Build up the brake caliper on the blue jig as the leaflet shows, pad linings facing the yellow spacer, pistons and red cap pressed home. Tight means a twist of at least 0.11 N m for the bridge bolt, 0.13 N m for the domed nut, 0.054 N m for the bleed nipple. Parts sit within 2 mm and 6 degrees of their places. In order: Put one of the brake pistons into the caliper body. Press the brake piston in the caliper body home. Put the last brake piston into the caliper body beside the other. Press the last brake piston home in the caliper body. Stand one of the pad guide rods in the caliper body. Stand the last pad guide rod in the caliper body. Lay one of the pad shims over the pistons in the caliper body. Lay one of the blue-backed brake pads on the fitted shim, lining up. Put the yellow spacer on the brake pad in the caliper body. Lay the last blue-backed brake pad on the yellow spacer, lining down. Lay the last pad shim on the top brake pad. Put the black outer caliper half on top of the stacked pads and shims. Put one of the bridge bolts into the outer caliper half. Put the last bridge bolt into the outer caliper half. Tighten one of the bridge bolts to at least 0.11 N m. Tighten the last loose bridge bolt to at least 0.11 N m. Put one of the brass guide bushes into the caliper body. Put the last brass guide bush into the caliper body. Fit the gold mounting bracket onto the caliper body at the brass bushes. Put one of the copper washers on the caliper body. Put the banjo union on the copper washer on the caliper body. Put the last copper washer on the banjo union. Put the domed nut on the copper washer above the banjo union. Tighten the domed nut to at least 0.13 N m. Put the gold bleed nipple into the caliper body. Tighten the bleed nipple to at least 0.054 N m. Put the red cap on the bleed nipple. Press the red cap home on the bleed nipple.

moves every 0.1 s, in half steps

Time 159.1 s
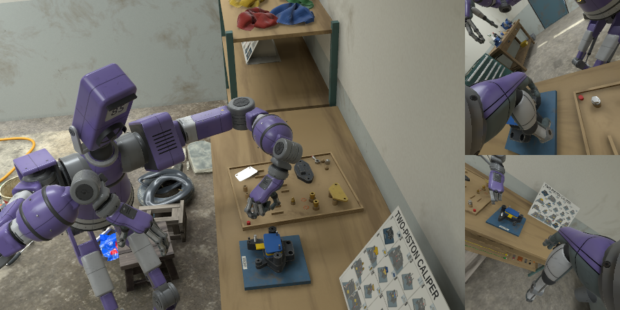C534 R424732500501600500599500486096t515488623i521606624m504606625r487607622e335716486 L503773574507600496582497557034t515487611i515420611m506457574r490460566e491724648

L484518590498454500500
L485518592500454500500e428556605
L485518592500454500500
L483518595500452500500
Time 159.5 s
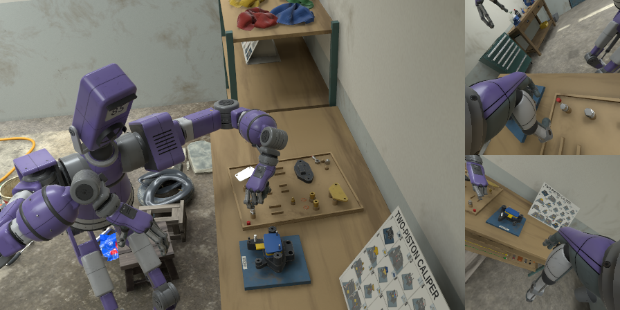C534 R424732500500600500599500486096t515488623i521606624m504606625r487607622e335716486 L500777593508600497559497581034t515487611i515420611m506457574r490460566e476735670

L483518593498452500500
L484520590498454498500
L484518588500454498500e396532556
L484518590500454498500e391524549
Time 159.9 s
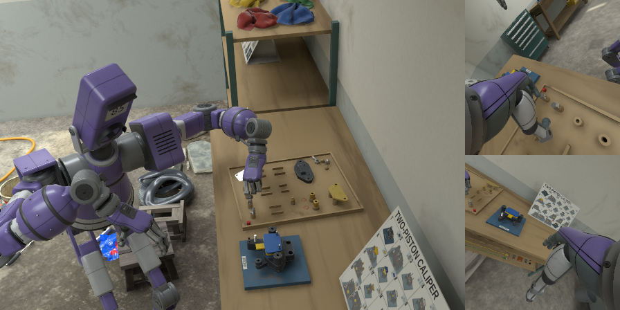C534 R424732500500600500599500486096t515488623i521606624m504606625r487607622e335716486 L496781612510599499528498596034t515487611i515420611m506457574r490460566e455745685

L482518591500454498500
L484518588500454498500
L484520590500454498500
L484520590500454498500
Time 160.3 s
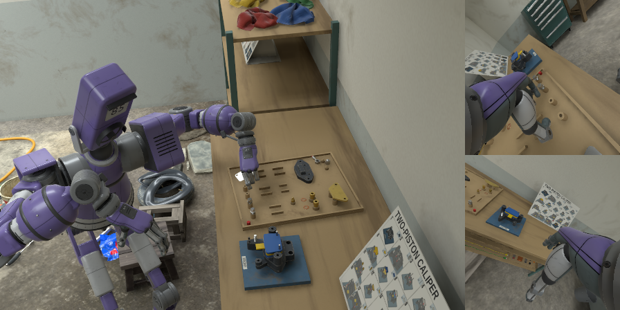C534 R424732500500600500599500486096t515488623i521606624m504606625r487607622e335716486 L493785631512599502495499600034t515487611i515420611m506457574r490460566e431750691

L484518590500454498500
L484516588502454498500
L484518586502456500500
L485518582500458498500
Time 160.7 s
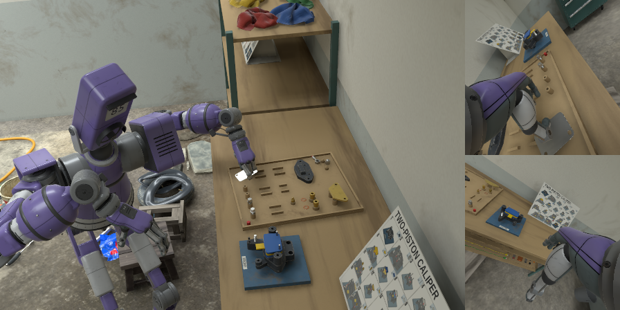C534 R424732500500600500599500486096t515488623i521606624m504606625r487607622e335716486 L490788649511599506463499593034t515487611i515420611m506457574r490460566e411752691

L489514564500466498500
L493508543502478500500
L497504525502488500500
L499502512500494500500
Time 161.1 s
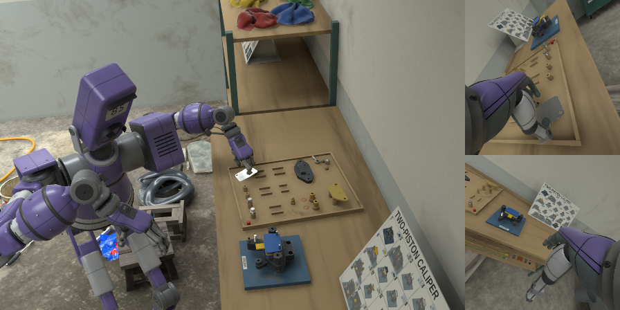C534 R424732500500600500599500486096t515488623i521606624m504606625r487607622e335716486 L488790657511599508449499586034t515487611i515420611m506457574r490460566e403753689

hold
hold
L500500500
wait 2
L500516498
